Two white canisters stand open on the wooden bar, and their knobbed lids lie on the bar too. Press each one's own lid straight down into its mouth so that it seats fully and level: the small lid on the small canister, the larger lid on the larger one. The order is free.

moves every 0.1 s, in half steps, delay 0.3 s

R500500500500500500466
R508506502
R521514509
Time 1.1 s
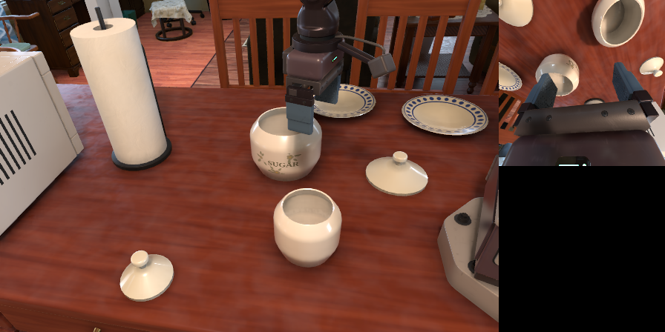C538 R522571381500600500448500415094e575476355

R538526518501502502500
R556540526502502503500
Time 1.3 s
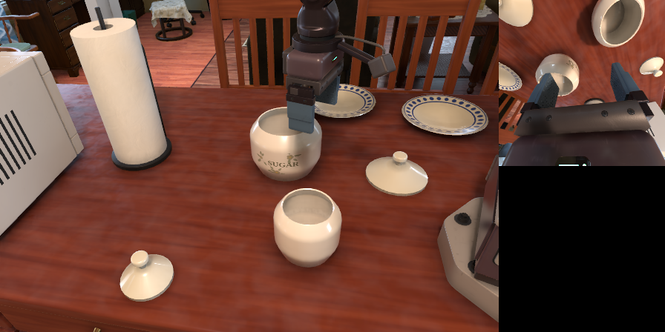C538 R523572381500600500448500414066e575476355

R571550531502502503500
R576554533
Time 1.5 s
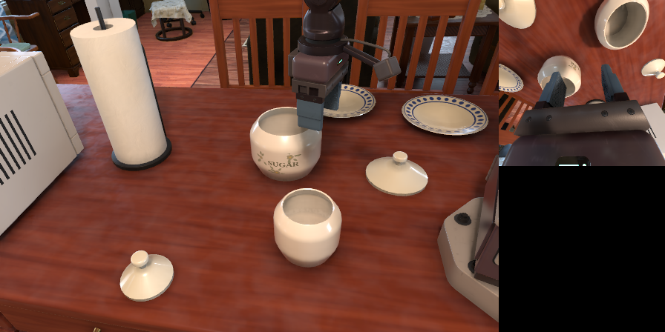C538 R526574383500600500448500415060e576476355

R577554535501502502500
R580554535502502503500
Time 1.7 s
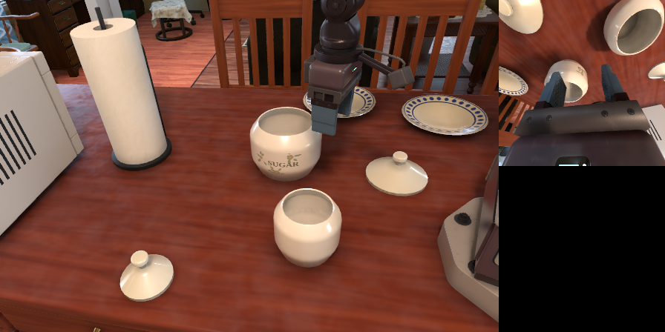C538 R534580386498600501447500415060e577476357

R581552534504502502500
R582550536503502501500
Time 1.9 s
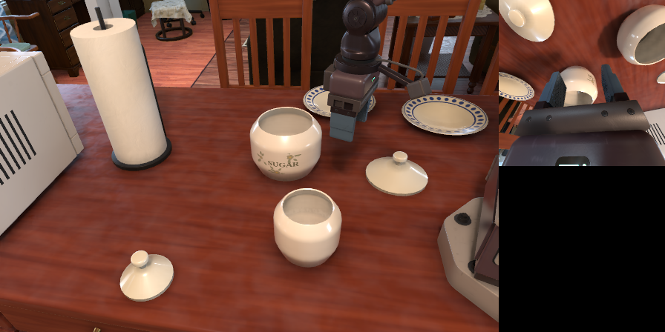C538 R543586390497600501447500415060e577477360

R580546535501502502500
R577542535501504502500
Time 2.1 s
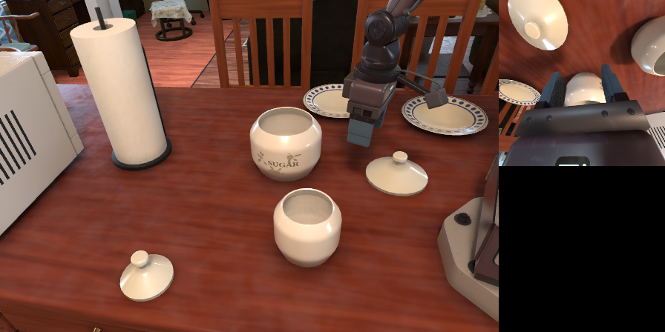C538 R552592394496600502446500416060e578478365

R561536527503502501500
R539528517503502501500
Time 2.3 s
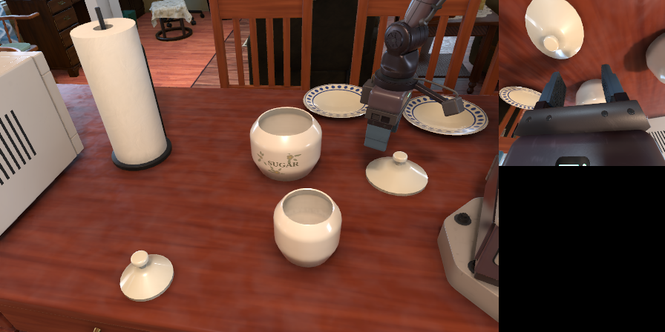C538 R561597398495600503445500416060e580480372

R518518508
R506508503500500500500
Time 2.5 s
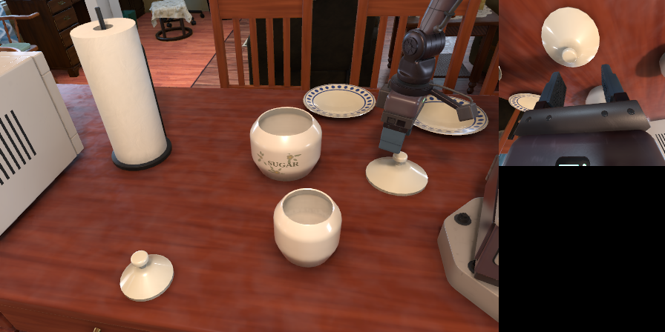C538 R568602401495600503444500417060e583482378

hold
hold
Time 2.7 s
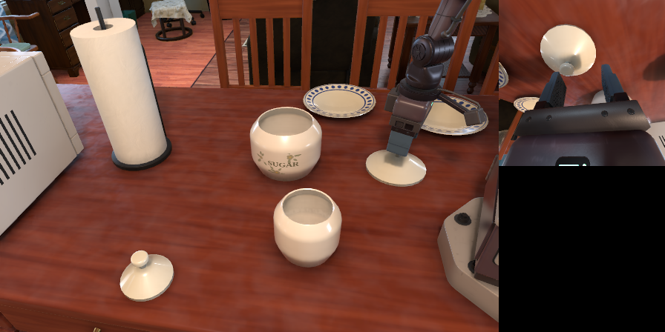C538 R570604402494600504444500417060e584483381

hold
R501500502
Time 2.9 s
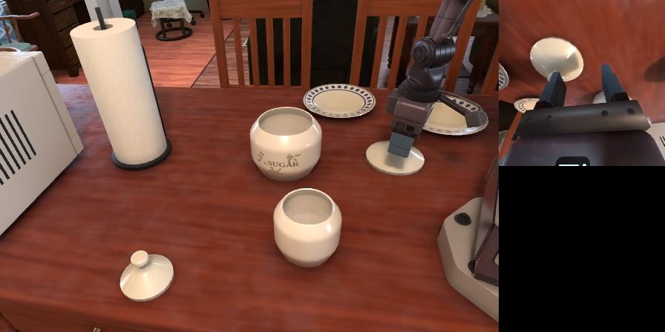C538 R571604402494600504444500417060e584484381

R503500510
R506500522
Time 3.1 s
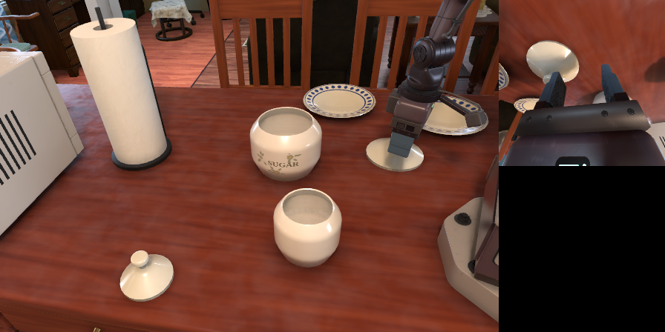C538 R570604402494600504444500417060e584484381

R509500536
R512500550
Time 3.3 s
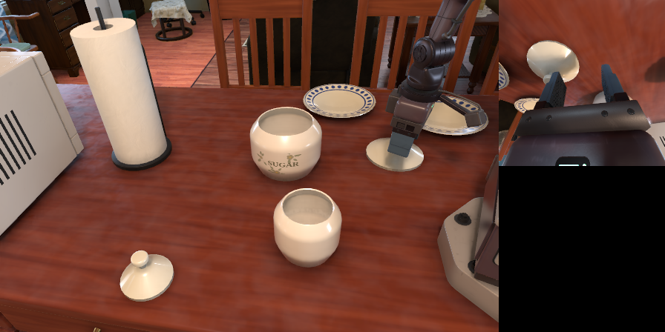C538 R571604403494600504444500417060e584484381

R515506563
R517516566
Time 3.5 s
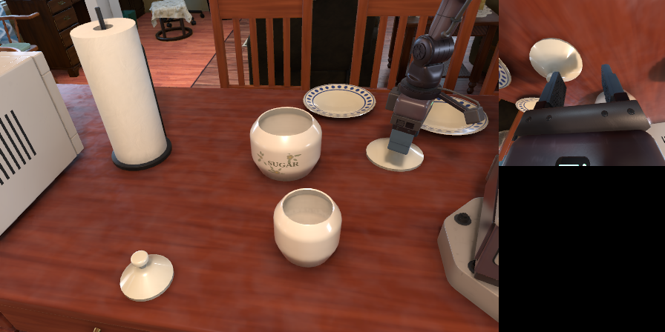C538 R572604407494600504444500417060e586485383

R512532546
R505546520
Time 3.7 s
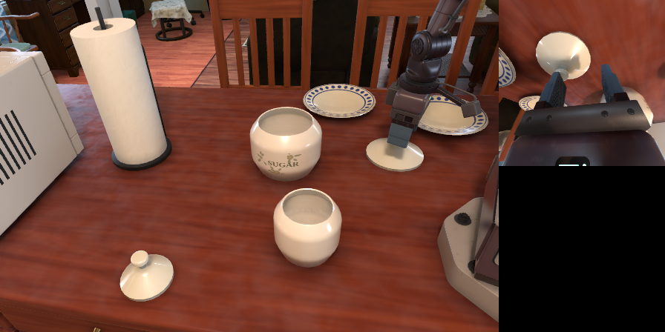C538 R573605414494600504444500417060e587486386

R501540506
R501528502
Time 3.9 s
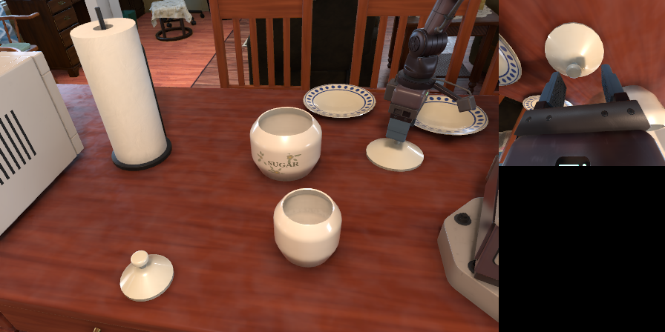C538 R575608419494600503444500417060e588490391

R500514500
hold
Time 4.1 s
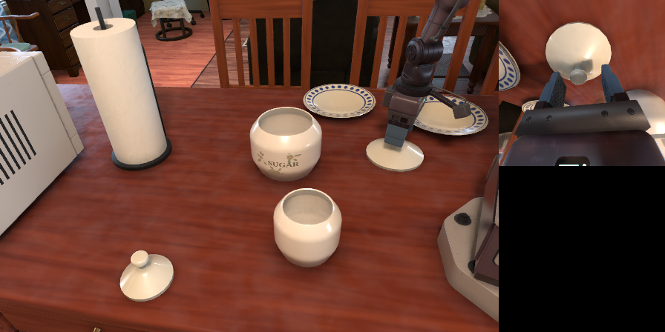C538 R575613420494600504444500417060e588494394

hold
R500500500500500500460
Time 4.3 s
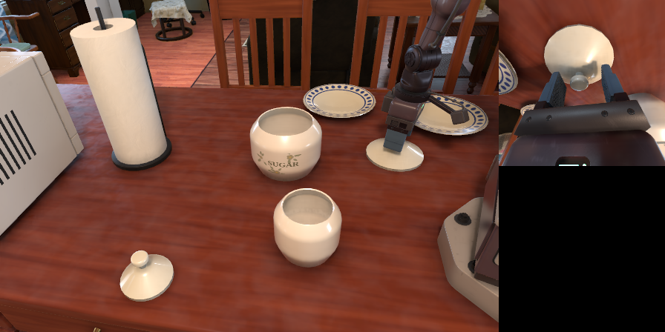C538 R575615420494600504444500417060e587495396

R500500500500500500460
R500500500500500500460
R500500500500500500466
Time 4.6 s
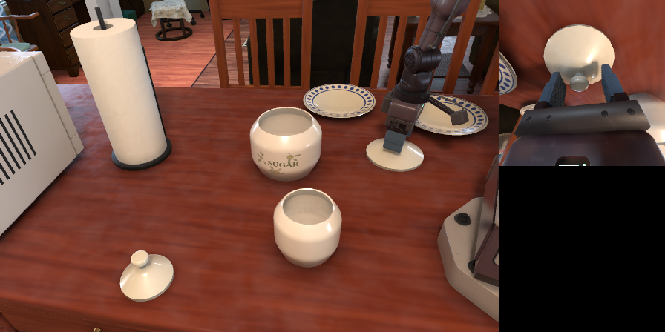C538 R575614420494600504444500417060e587495395

hold
hold
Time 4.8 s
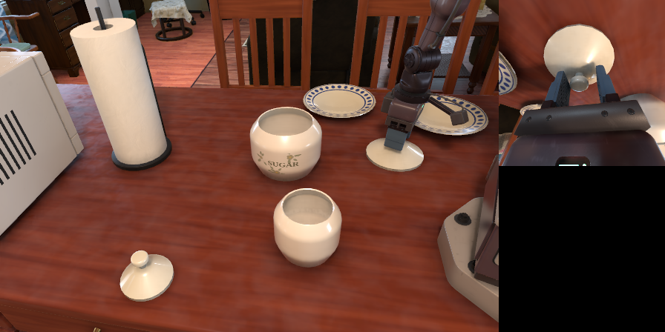C538 R575614420494600504444500417027e587495395

hold
hold
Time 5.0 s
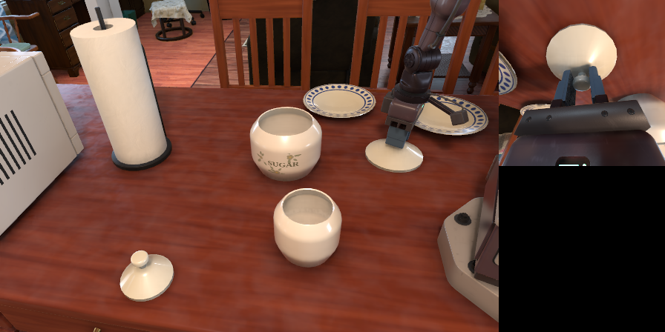C538 R575615420494600504444500417024e587495395

R499484498
R497466499
R487444501
R474428499
